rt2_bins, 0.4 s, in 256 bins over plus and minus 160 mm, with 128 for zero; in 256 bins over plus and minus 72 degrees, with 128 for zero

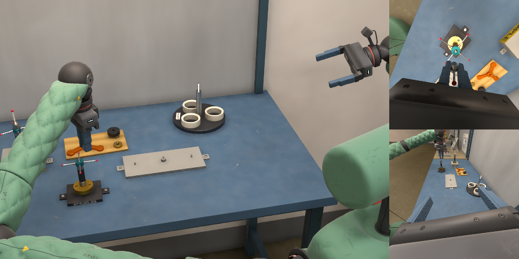R 710 -253 1142, 22 93 -28, 95 -15 26, 110. L 734 477 1024, 0 0 -100, 95 31 0, 17. Camera -530 570 1863, 80 -26 -54, -32 -95 -1

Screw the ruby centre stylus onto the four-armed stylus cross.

0 128 128 128 128 128 128 0 121 146 124 128 128 149 254
